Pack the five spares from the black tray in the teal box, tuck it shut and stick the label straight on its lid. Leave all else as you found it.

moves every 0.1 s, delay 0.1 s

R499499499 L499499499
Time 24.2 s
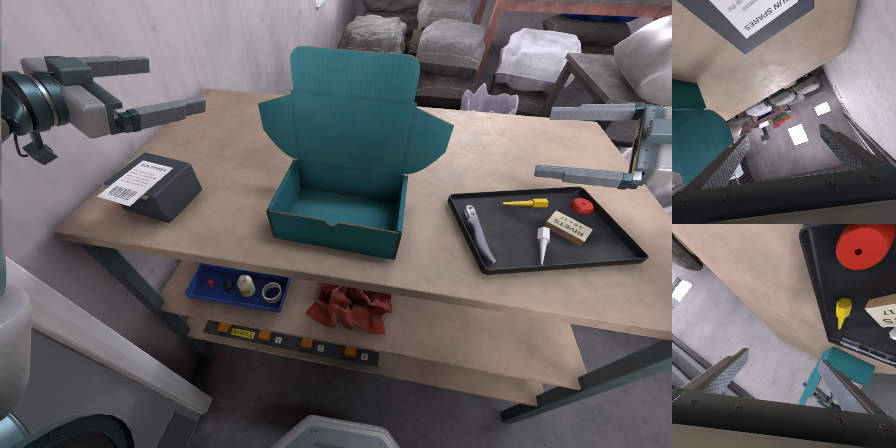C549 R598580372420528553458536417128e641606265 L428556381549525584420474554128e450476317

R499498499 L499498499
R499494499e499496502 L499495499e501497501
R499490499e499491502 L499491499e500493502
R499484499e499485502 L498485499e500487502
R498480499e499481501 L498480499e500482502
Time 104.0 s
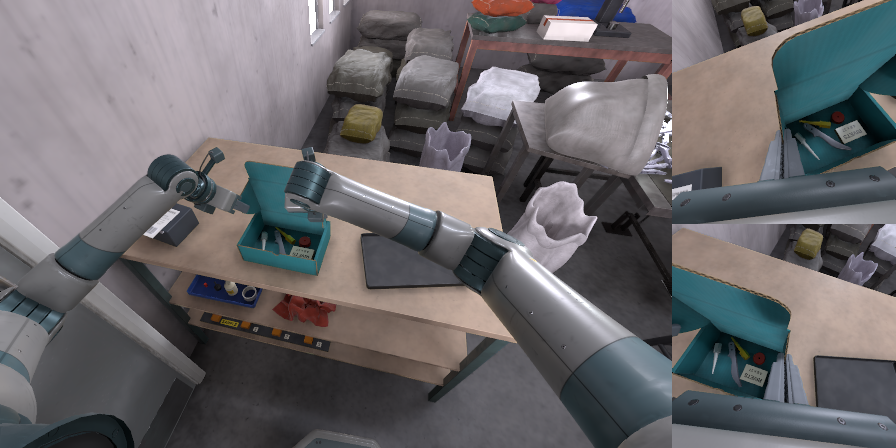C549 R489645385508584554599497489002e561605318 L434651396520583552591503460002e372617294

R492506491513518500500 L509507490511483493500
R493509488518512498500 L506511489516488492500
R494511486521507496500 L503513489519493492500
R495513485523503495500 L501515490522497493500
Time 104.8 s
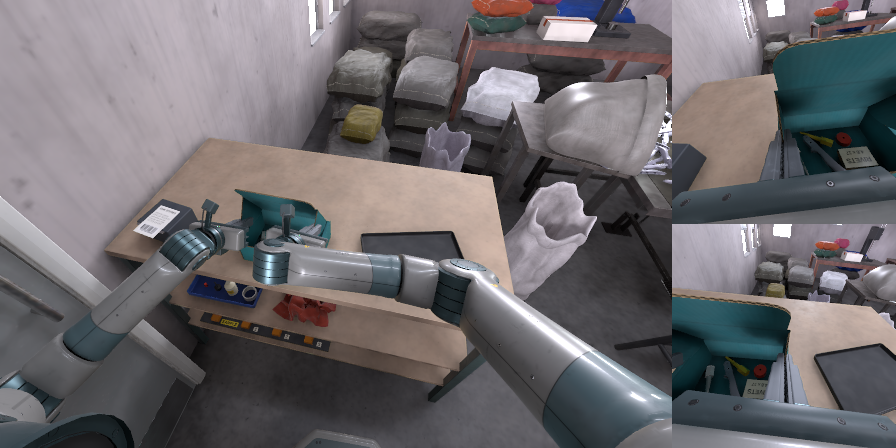C549 R485652378524554580595502470002e554616311 L436659392520553583597498478002e374633269

R499507495510499496500 L501508495509501498500
L501505497505501499500
R500501498
R500500499
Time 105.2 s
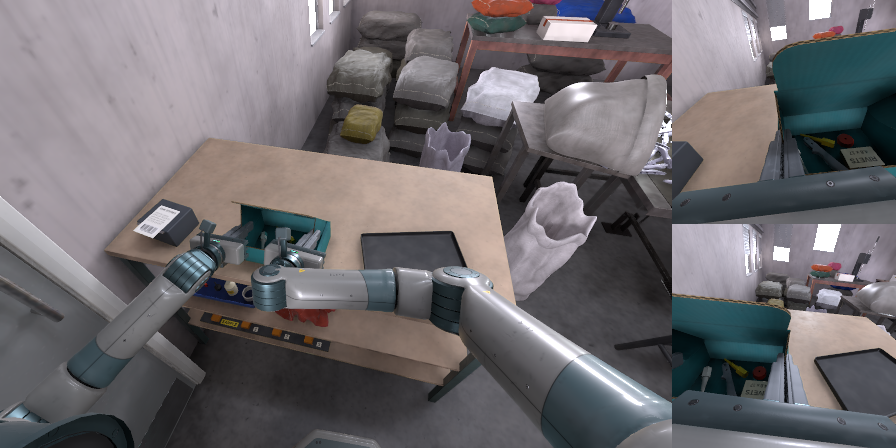C549 R485654377525544586596503471002e552619309 L436661391521542588597498477002e378638259

L502501498
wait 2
R500499500500500499540
R500499500500500499540
R500499500500500499540
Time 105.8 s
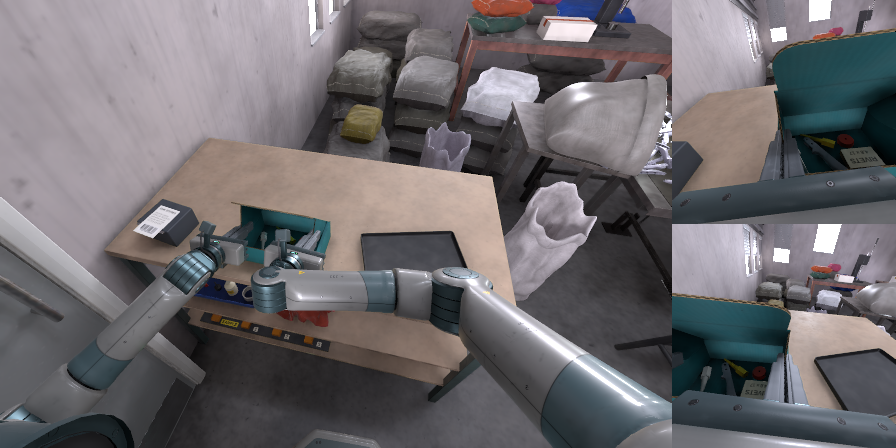C549 R485654377525544586596503471019e552619309 L436661391522542588597498477002e378639258

R501499500500500500525
hold
hold
hold
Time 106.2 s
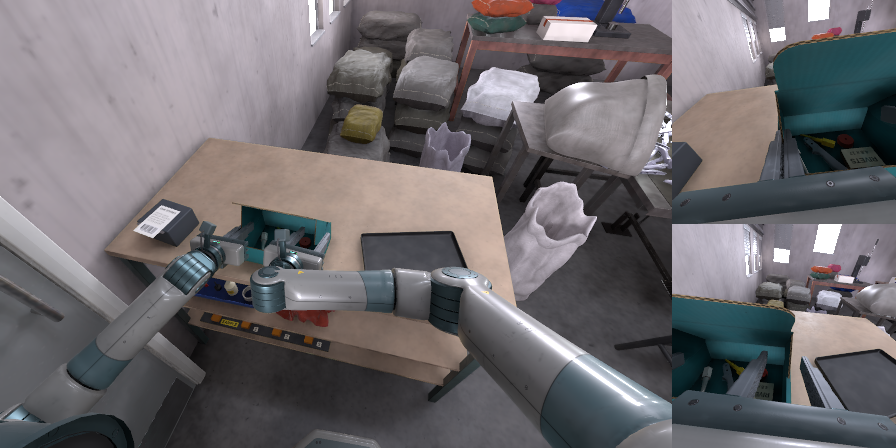C549 R485654377525544586596502471060e552619309 L436661391522542588597498477002e378639258

hold
R501497495500499499500
R500492488499497498500
R497484479499492496500
R491473470499487493500e511488509
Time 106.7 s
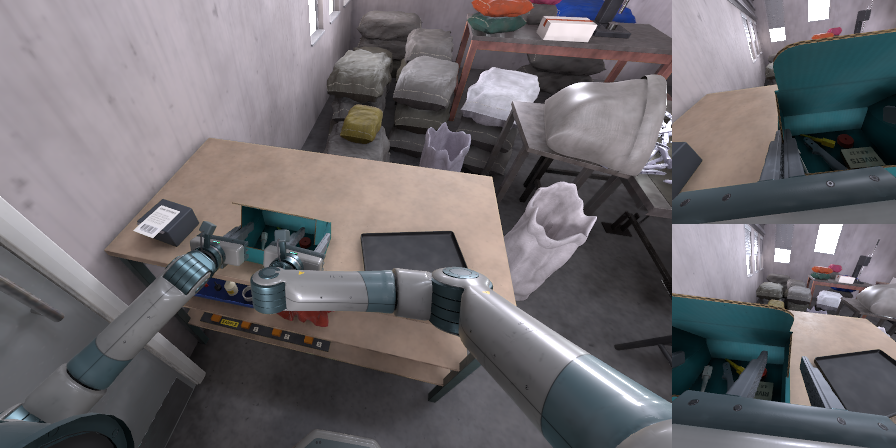C549 R485654376524544587596501472060e553619309 L436661391522542588597498477002e378639258

R486464465498483491500e510482514
R482459463498481490500e506478516
R479458465498480489500e503476517
R478458468498480489500e499473517
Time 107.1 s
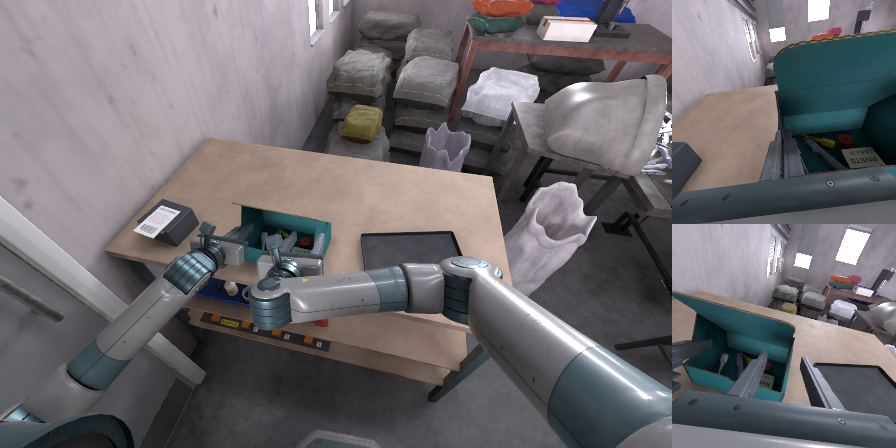C549 R479642364510544589599491493060e556612314 L436661391522542588597498476002e378639258

R477459477498480489500e498470518
R477460490498480489500e500465520
R476463506498480489500
R475465522498480489500
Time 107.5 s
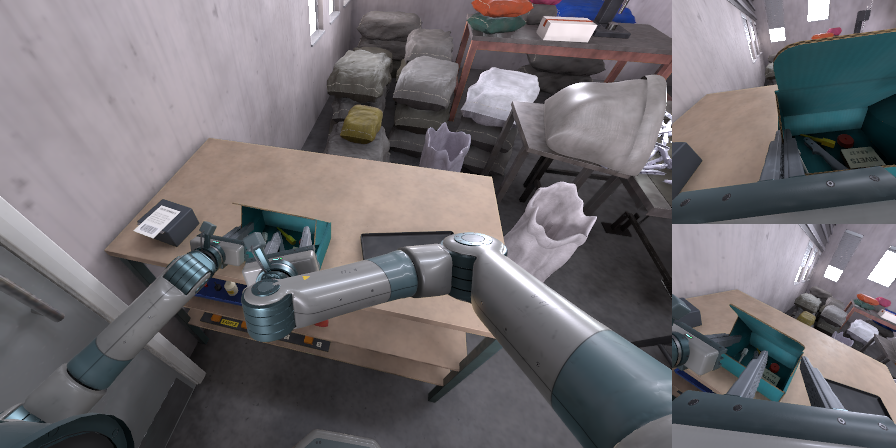C548 R471628357495546589596478517060e556601321 L436661391522542588597498476002e378639258

R473467533498479489500
R473468540498479489500
R474471541498479489500e509453516
R477478540498480489500e510455514
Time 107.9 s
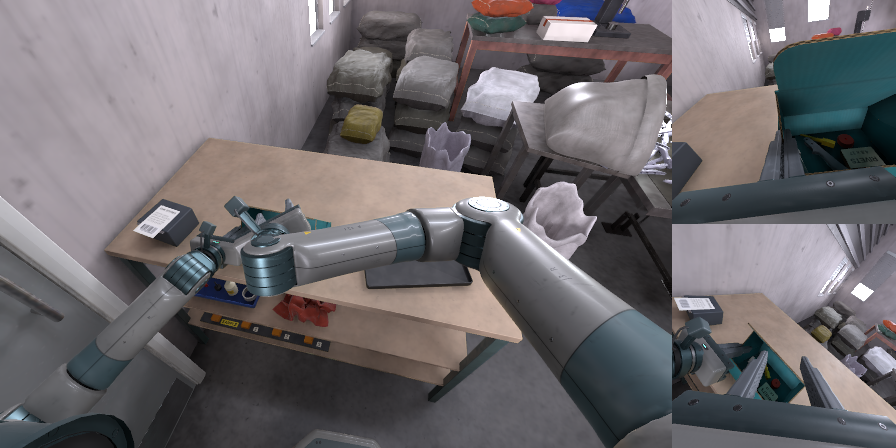C549 R463619367482549585587468537060e558590325 L436661391522542588597498476002e378639258

R480487537498479489500
R484498533498479489500
R488506528498480490500
R491513523498481491500
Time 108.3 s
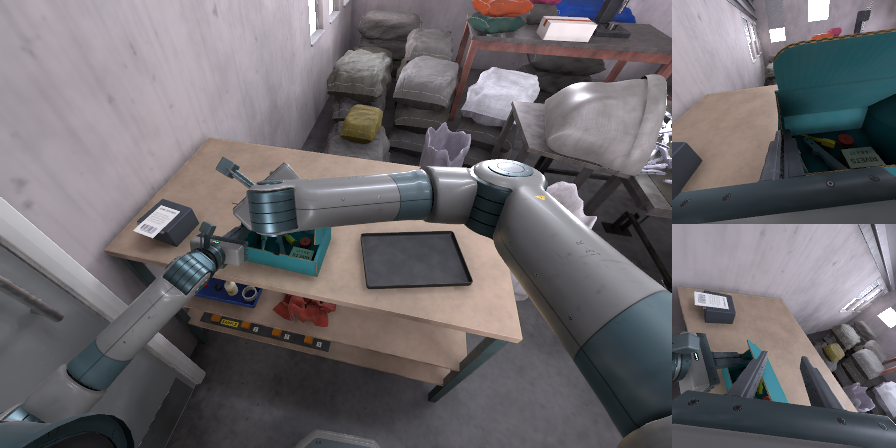C549 R455614380470555578570458557060e561576329 L436661390522542588597498476002e378639258

R492518512498485493500
R493522497499490495500
R494527484
R495531480500498499500e495519496
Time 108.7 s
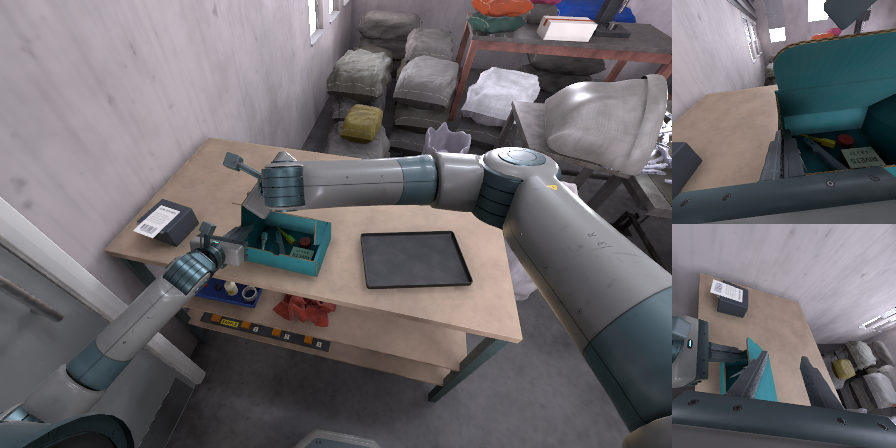C549 R452620385461560570554453570060e562575330 L436661390522542588597498476002e378639258

R497534484500499500500
R499539491
R501539499
R503532504
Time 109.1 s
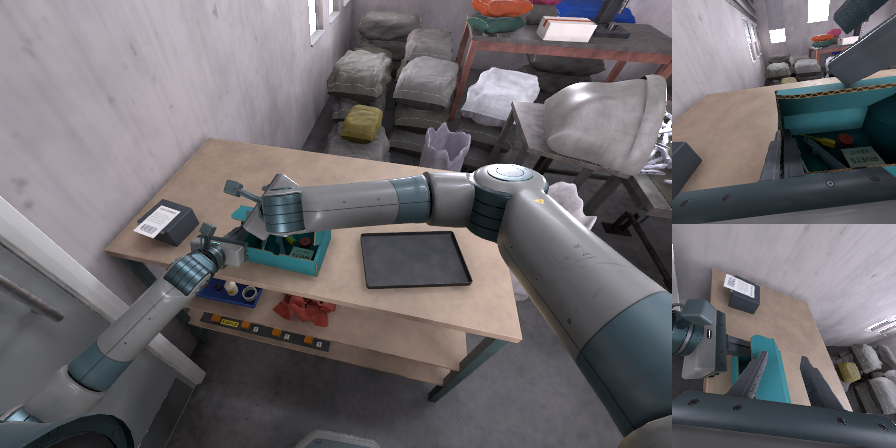C548 R450630380459560569553453571060e562580329 L436662391522541588597498477002e378639258

R503521505
hold
hold
hold
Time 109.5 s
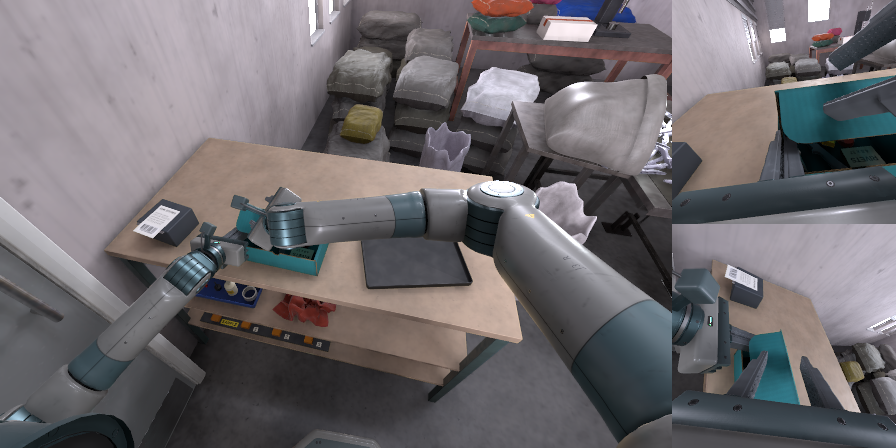C549 R450638381459560569552453571059e562586327 L436662391522542588597498477002e378639258

hold
L501499499499500500521
hold
hold
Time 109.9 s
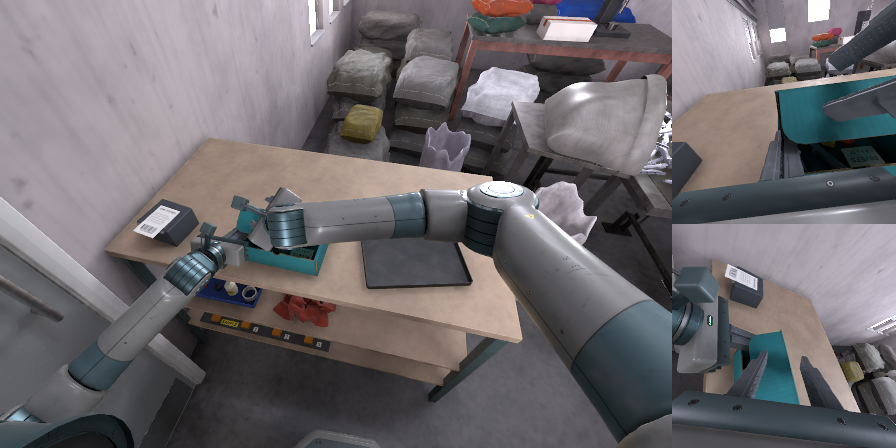C549 R451638381460560569552453571060e562586327 L436662391522542588597498477007e378639258

hold
hold
hold
hold
hold
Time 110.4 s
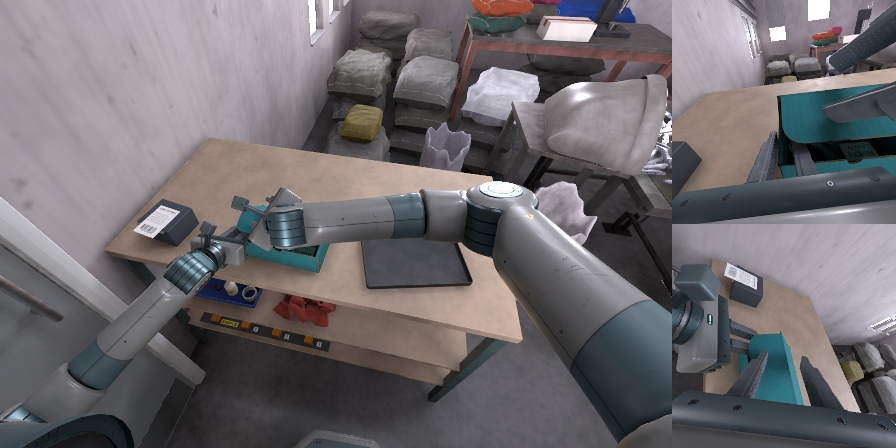C549 R451638381460560569553453571060e562586327 L436662391522542588597498477023e378639258

L500499501
hold
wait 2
L498497489
L495496478
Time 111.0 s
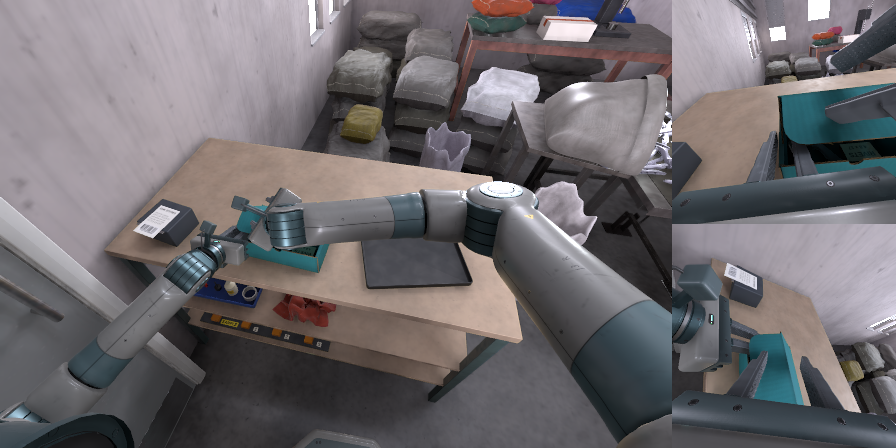C549 R451638381460560569553453571060e562586327 L436662391522542588597498477023e378639259

L492495465
L489494460500501500500
L484494472499503500500
L480494490497505499500
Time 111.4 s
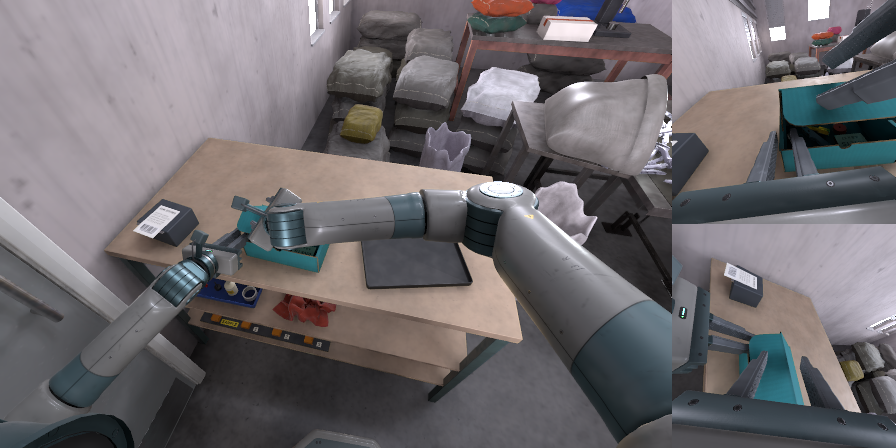C549 R451638381460560569553453571060e562586327 L433661382522543588597498477023e374637250

L478493510495507498500
L480492523492510498500
L490490535490511496500e464447558
L500487544488512495500e480455566
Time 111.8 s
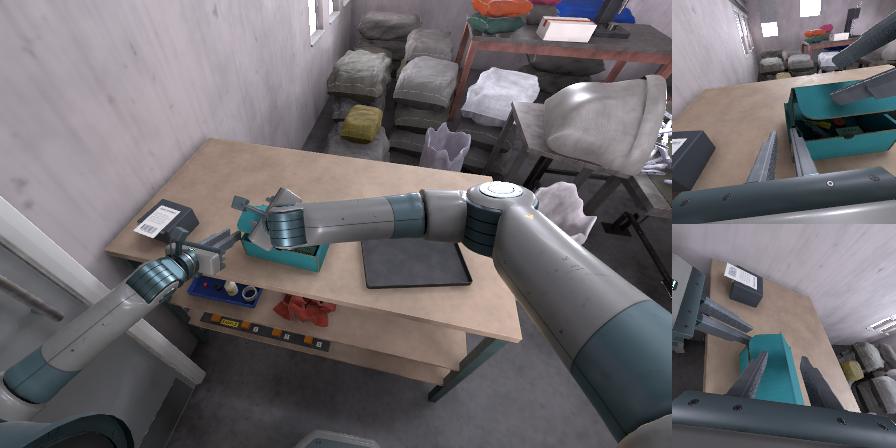C548 R451639381460560569553453571060e562586327 L426659384531547582594494468023e358620259

L509485548486512494500e497469567
L512482550486512493500e511481566
L517483549485513493500e524493565
L523486547484514492500e535498567
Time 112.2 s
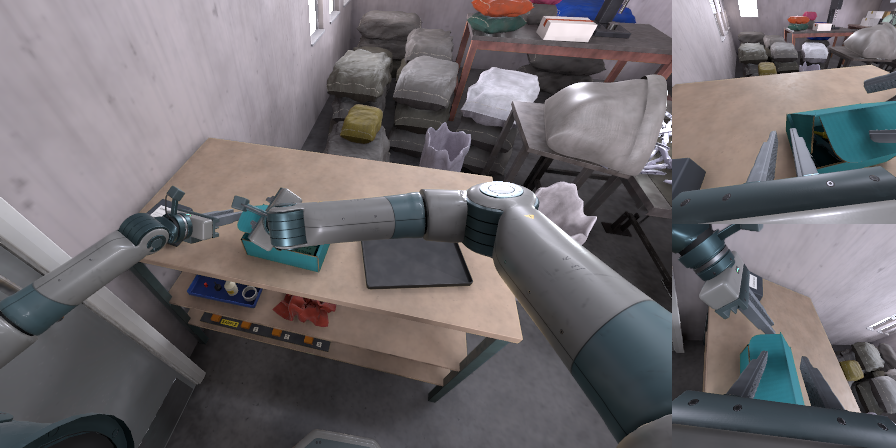C549 R451638381460560569553453571060e562586327 L427655398543556571589484458023e358612276

L533492541484515491500e543500568
L545502529484516491500
L556513516483516491500
L562520507483515491500
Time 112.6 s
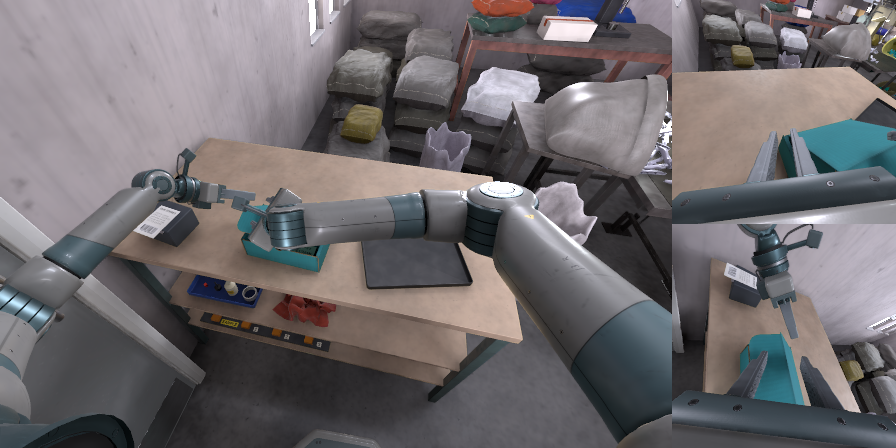C549 R451639381460560569553453571060e562586326 L436653413559562551579467449023e370612297

L562523503485514492500
L556523501489510495500
L545521499494506497500
L532516499
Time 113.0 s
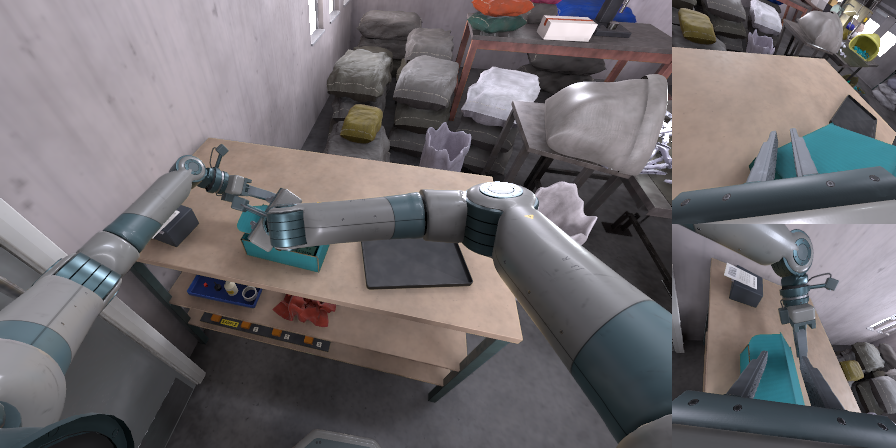C549 R451639381460560569553453571060e562586326 L456661416572563528566450444023e389614313

L520511498499501500500
hold
hold
hold
